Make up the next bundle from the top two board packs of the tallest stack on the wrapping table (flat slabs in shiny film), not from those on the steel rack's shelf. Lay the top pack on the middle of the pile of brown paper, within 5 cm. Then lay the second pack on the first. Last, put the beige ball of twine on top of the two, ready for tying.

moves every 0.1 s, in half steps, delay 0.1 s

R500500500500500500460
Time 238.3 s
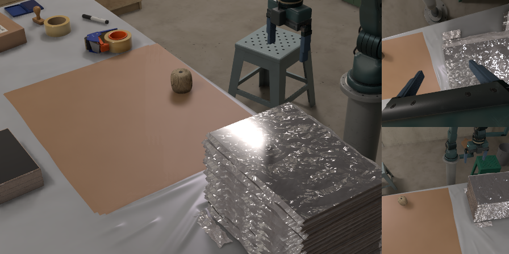C535 R551697604500600500557500418110

R489510491496502501460
R471526476491504505460
R457544458483508508500
R448556445475512509500
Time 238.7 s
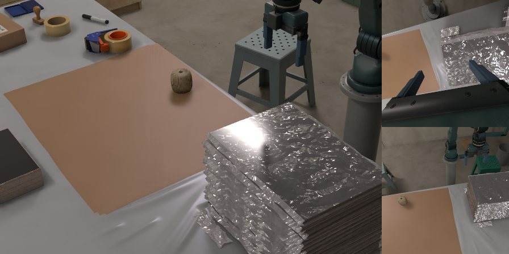C535 R548700602499600497556499417110

R452560436469516506500
R458558430466516500500
R470552430463516493475
R480548435461516489500
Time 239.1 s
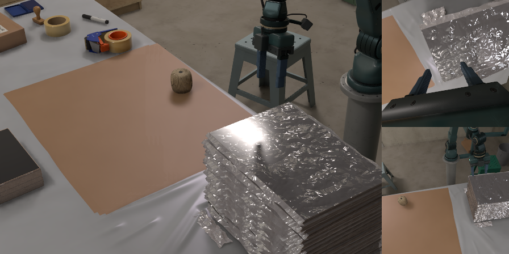C535 R539711590494598479548484414072

R491540440463514487500
R497536445466514484500
R502532450466514480500
R505528456468514478500
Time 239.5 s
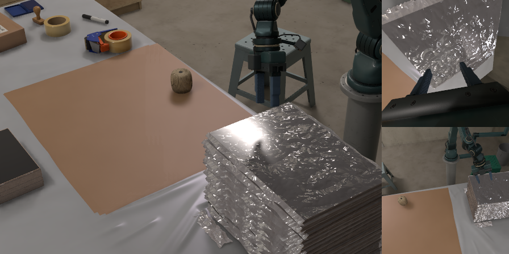C535 R536720577500589454535456417068

R509524463470512478500
R508524469474512479500
R507524475478510481500
R506526481482508484500
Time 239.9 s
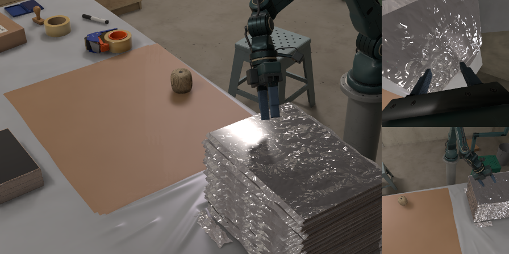C535 R538726569508577437520437425068

R504528486487506488500
R503532492491504493500
R502526496497504496500
R502514498498502498500
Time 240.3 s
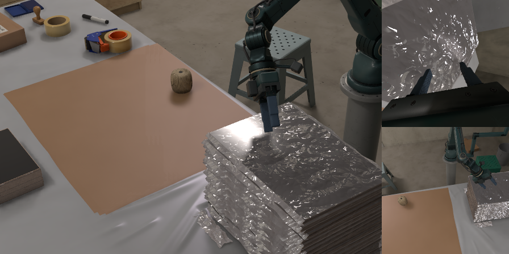C535 R539731567511571430512429430068

hold
hold
R492510517
R479510536
R467510556
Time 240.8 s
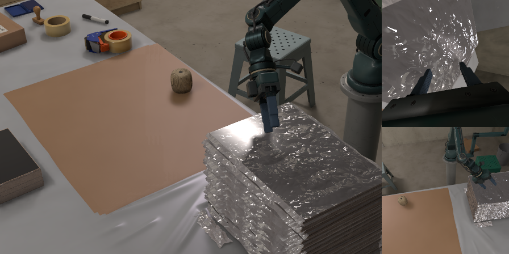C535 R539731567511570430511429430067

R464510560
R464510564
R464510562
R467502556
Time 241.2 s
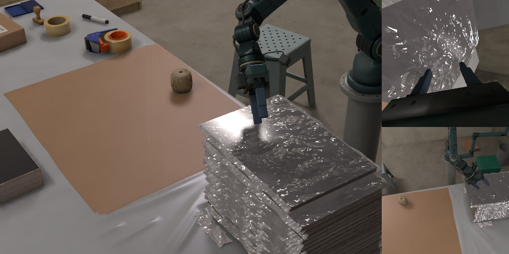C535 R532731578511570429511429431067

R471494553
R483484554499498506500
R497476558495496509500
R510478568490494515500
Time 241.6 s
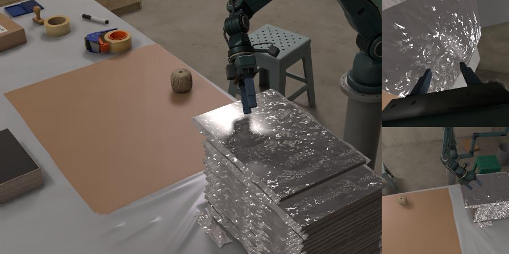C535 R527730589511570429512429431068

R514486578488492517500
R518492585486490518500
R518494583486492518500
R517494575488492517500
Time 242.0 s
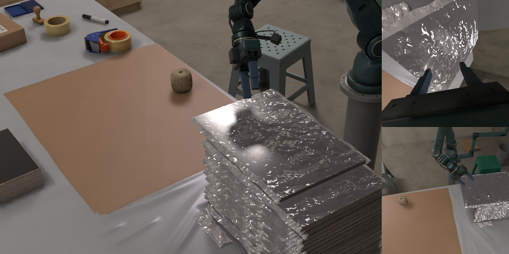C535 R529727602507566425521426437068

R514496562490494513500
R509498537493496507500
R504500515498498504500
hold
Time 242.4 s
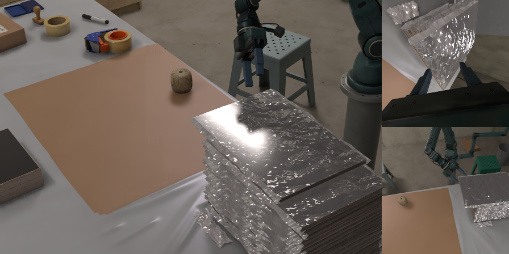C535 R532725616504560420532423444068

hold
hold
R497508512493500495500
R493516523483500490500
R492526531476500485500
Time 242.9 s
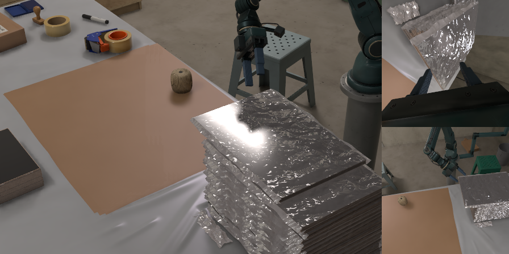C535 R532726617505558419533422446068

R492530529472500482500
R497540510472500482500
R500544484474500485500
R506540450477500487500
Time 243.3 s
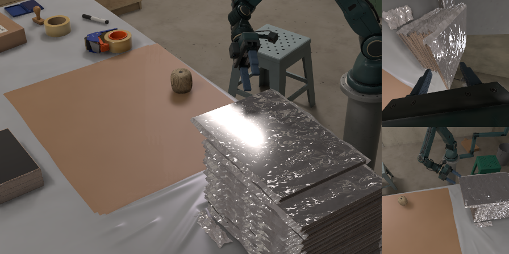C535 R530732622510542410523411461068

R509528429483500490500
R512520421489500493500
R510516423491500495500
R509508431493500495500
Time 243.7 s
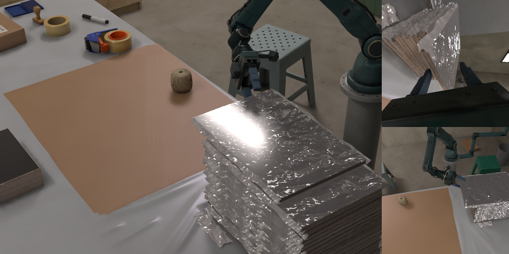C535 R532738610513529405516405473068

R507498442
R504476466
R502454486500500500460
R505434495498500500460
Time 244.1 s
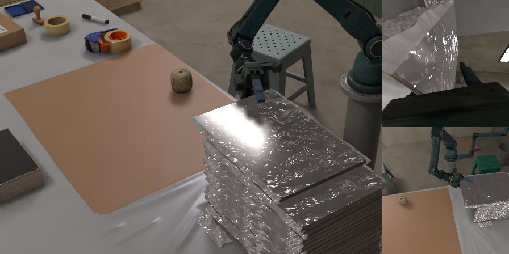C535 R533739599514526404514404476068

R505426495500500500460
R505424495500500500460
R505430495500500502460
R502456496500500502471
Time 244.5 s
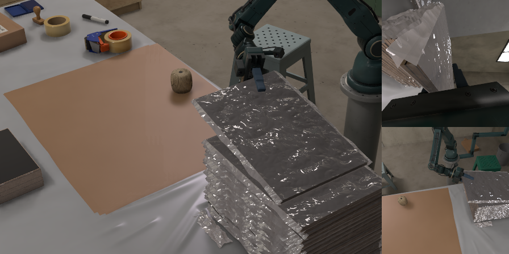C535 R534726598514525404514404476035

R500480500
hold
R500498502
hold
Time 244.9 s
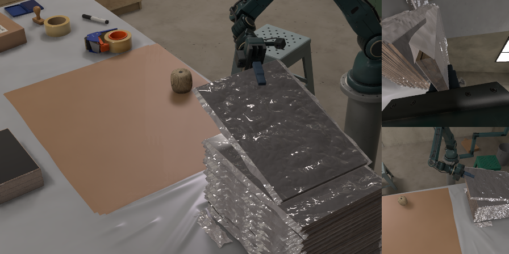C535 R535719597514525404514404477013

hold
R496476501500502500500
R492454503500508500500
R485442508498518502500
R478444511492526501500
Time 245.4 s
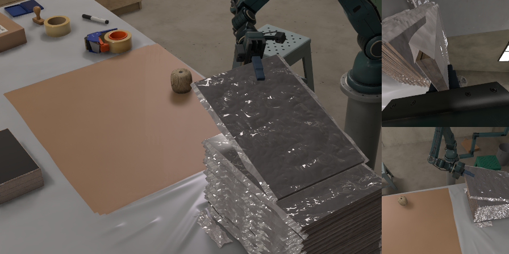C535 R533714598510530405514405472013

R472456515490532499500
R468468514490536499500
R464480518492538501500
R461486521492538501500
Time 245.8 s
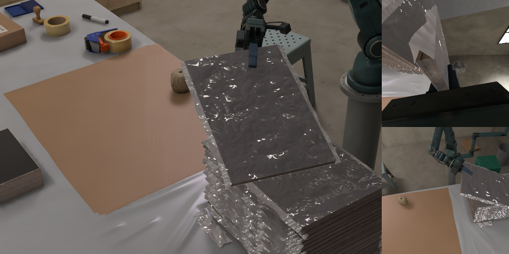C535 R527707600486528405508405470013

R456494527492538501500
R454498529490538501500
R452504532492538503500
R452506532492538503500
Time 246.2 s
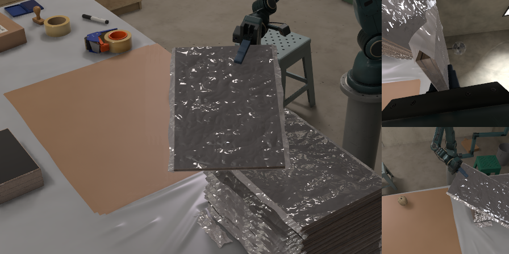C535 R519707606460528413499405470013

R447512536492540503500
R447516538493540505500
R447522540493538505500
R446524542493538505500
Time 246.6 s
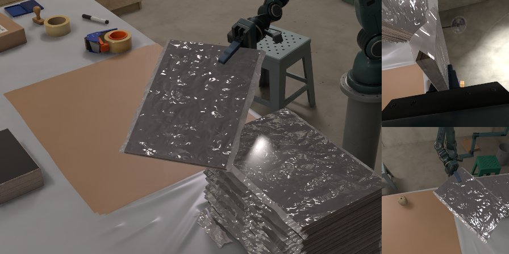C535 R509710612439528426492405471013

R444530543493538505500
R444532545493538505500
R444536545493536505500
R444536545495538505500
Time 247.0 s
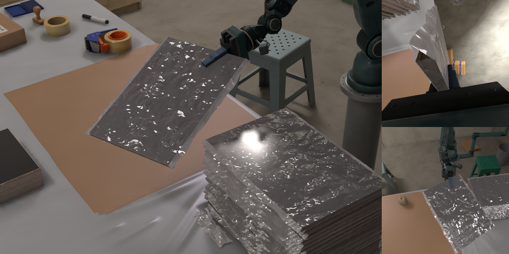C535 R498717622420527447484404475013

R446538546495538507500
R448540546495538507500
R448544546497536508500
R448544548497536508500
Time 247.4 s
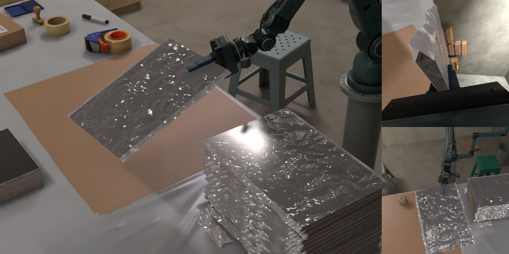C535 R486728633407527475477404482013

R450546548497536508500
R452546548499538508500
R454548549499538508500
R456548549499538508500
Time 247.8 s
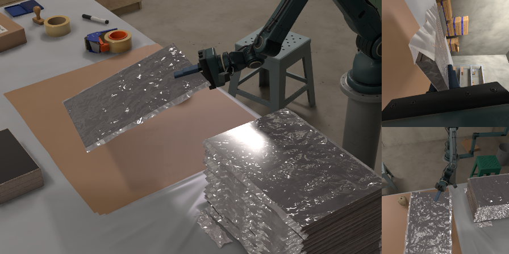C535 R476738642404526503473404489013

R457550551499538508500
R462550550501540508500
R464548548501540510500
R466548544501540508500
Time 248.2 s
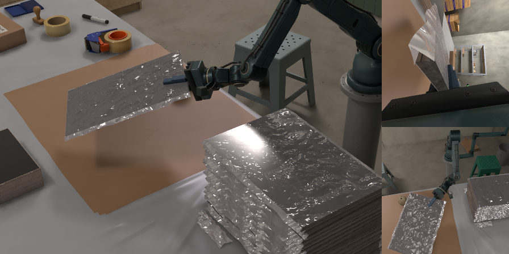C535 R468749652408526530472404498013

R469548542503538508500
R471548541503538508500
R477544539503538508500
R481542536503536506500
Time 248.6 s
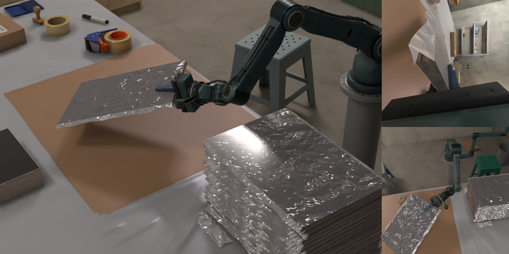C535 R462760660420526555473404506013

R484538530505532507500
R485538526505528509500
R487538523505524509500
R487542521505518507500
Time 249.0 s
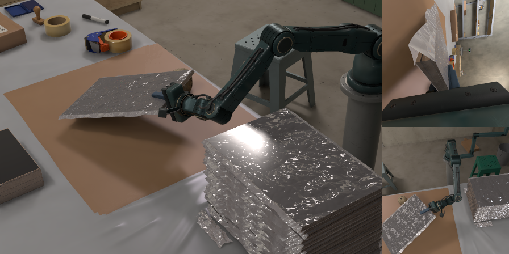C535 R459769666435526572475404512013

R488540515505510507500
R491536511
R495526505
R498522504507500507500
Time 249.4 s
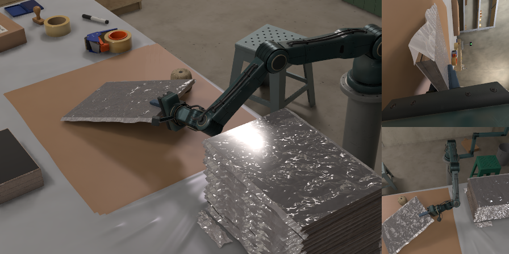C535 R457777669440525576477404514013

hold
R500504500503500504500
hold
R500498500
hold
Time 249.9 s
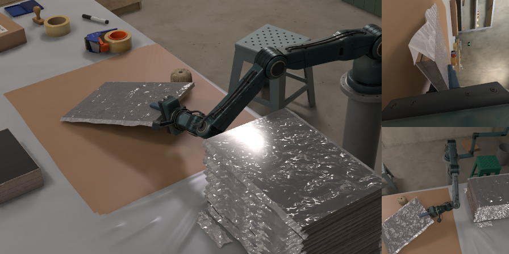C535 R457780669440523577479403512013

R500500500500500500517
hold
hold
hold
R502504498499500496539
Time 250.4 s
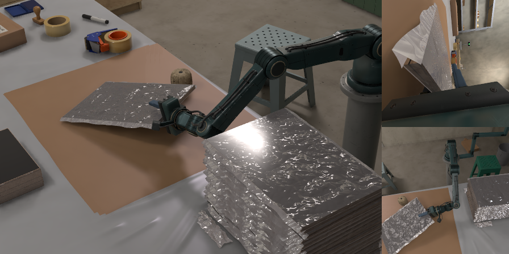C535 R457780669440522577479403512031

R507510495493500489500
R513518494490500481500
R517522490487500476500
R517530490487500476500
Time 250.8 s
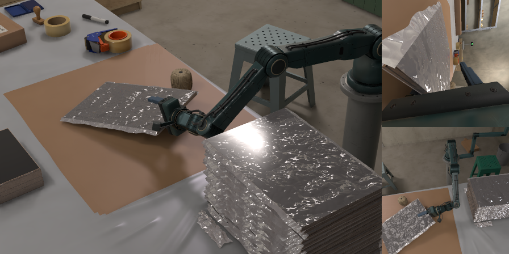C535 R458782668441528576473405515070

R517538490489500478500
R524536487492500485500
R534520482495500491500
R541506475
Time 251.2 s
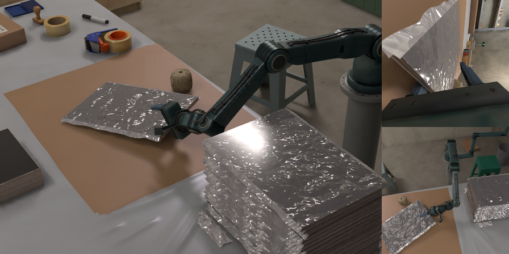C535 R461788667446541573461410521070

R546500473
R546500473
R543498475
R534498482
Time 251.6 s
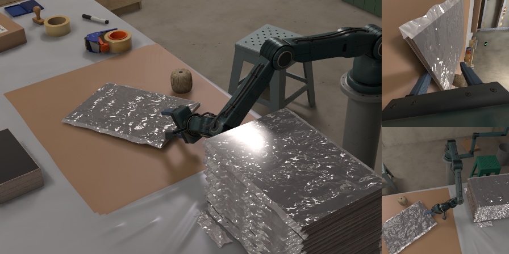C535 R470790661446543573459411522070

R517496492
R506502499
hold
hold
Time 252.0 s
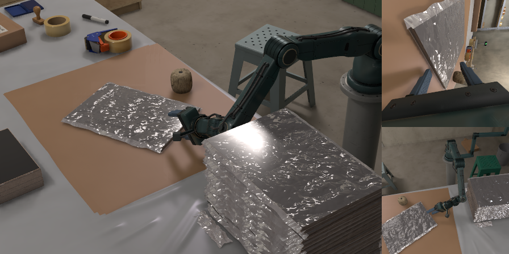C535 R474789659446543573459412522070

R500474496500492498500
R501442492500482496500
R504416482499474494500
R509406475499468492500
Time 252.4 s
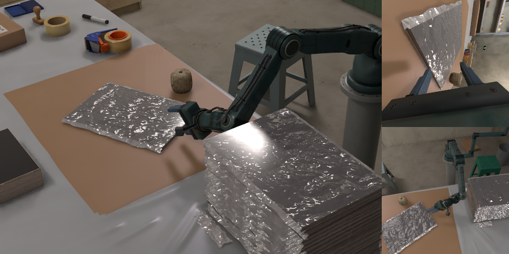C535 R475784658443544570457412520070

R515398464499460492500
R522394452499454492500
R530400441499452492500
R535406432499450490500
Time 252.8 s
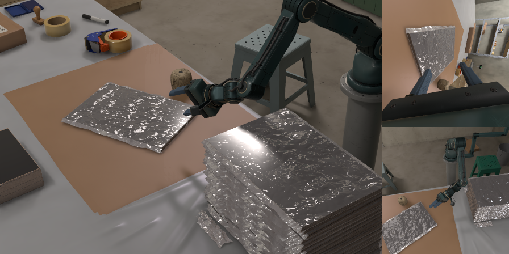C535 R478762650428548549447415505070

R540414424500448488500
R545418417500444488500
R549426411499444490500
R554432408499444490500
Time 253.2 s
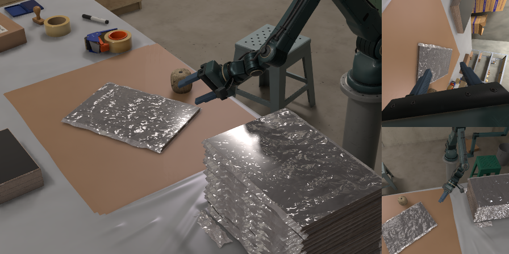C535 R485747637419553525443419488070

R559438402500442488500
R561444399498440488500
R563452397498440488500
R565456397500440488500
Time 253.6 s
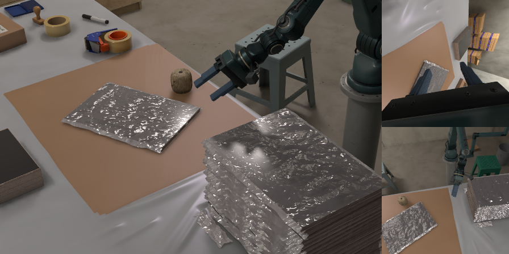C535 R499733615421560487447423463070

R565464399500440488500
R567468400498440488500
R567476401498440486500
R566480403500440486500
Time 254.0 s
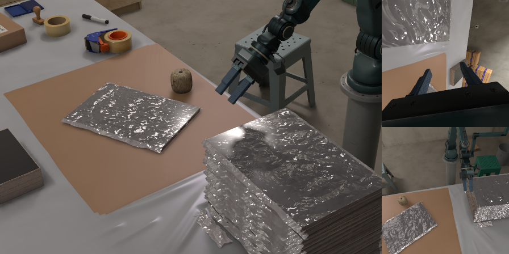C535 R512725595437566458461427444070

R564490409500440486500
R563496413500440488500
R558508421500440488500
R555516428498440486500
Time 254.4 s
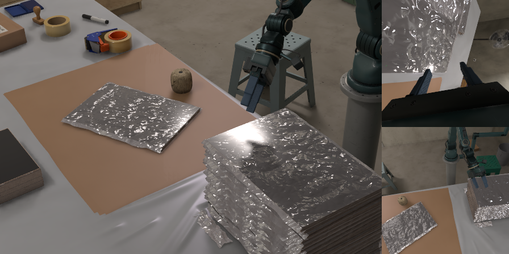C535 R524723579461570439478429433070

R546526441498444486500
R538534454500450488500
R528538469499458492500
R520540482499464494500
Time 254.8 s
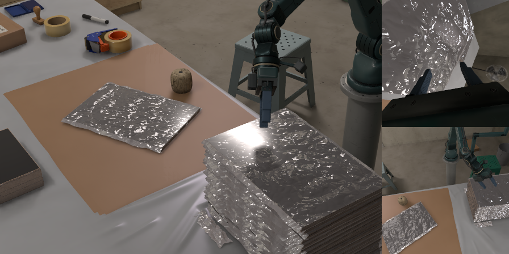C535 R534727567493571430499430429070

R511536491499472494500
R507532495501478494500
R502520498
hold
